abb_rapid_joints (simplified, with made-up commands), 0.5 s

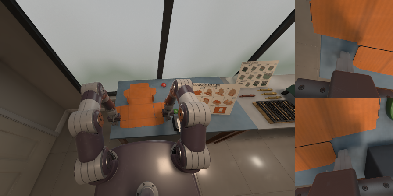R joints 4 46 41 80 -3 25 -2, 386 -219 19, -20 -1 -98, 1 -100 0, 0. L joints 7 52 29 89 -3 21 -2, 383 230 15, -19 0 -98, 2 -100 0, 0. Torso joints 768. Base. Camera 18 -7 856, 60 -6 -80, -9 -100 0
T_ROB_R: MoveAbsJ [4.4,46.0,41.1,79.8,-2.9,24.5,-2.0], v10, fine, tool0;
T_ROB_R: g_MoveTo 0.0;
T_ROB_L: MoveAbsJ [6.6,52.4,29.2,88.8,-3.0,20.6,-2.3], v10, fine, tool0;
T_ROB_L: g_MoveTo 0.0;
Set_torso [767.8];
Set_base [0.0,0.0,0.0];

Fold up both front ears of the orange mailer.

T_ROB_R: MoveAbsJ [3.7,47.3,41.1,78.6,-5.5,24.4,1.0], v20, fine, tool0;
T_ROB_R: g_MoveTo 0.1;
T_ROB_L: MoveAbsJ [6.1,53.5,29.4,87.9,-5.3,20.3,0.5], v10, fine, tool0;
